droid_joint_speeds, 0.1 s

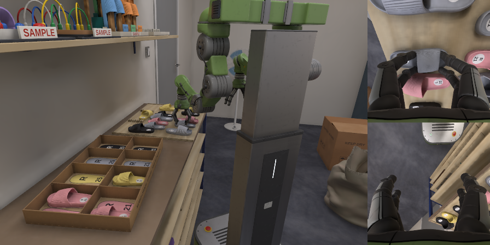R joints -9 -54 90 82 105 165 23, 356 -156 163, 0 0 -100, 0 100 0, 126, tips 18 -74 147, 18 74 147, -18 74 147, -18 -74 147. L joints -2 -21 58 68 131 133 7, 455 184 39, 0 0 -100, 59 81 0, 47, tips 18 29 147, 18 -33 147, -18 -31 146, -18 30 147. Torso joints 759. Base. Camera -858 725 575, 86 -36 -36, -38 -92 1

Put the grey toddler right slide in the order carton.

[0.00, -0.01, 0.00, 0.02, 0.00, 0.00, 0.00, 0.00, 0.000, 0.000, 0.000, 0.000, 0.000, 0.000, 0.000, 0.000, 0.000, 0.000, 0.000, 0.000, 0.01, -0.07, 0.21, -0.01, -0.16, 0.23, -0.16, 0.76, 0.000, 0.000, 0.000, 0.000, 0.000, 0.000, 0.000, 0.000, 0.000, 0.000, -0.010, 0.000, 0.000, 0.000, 0.000, 0.00]
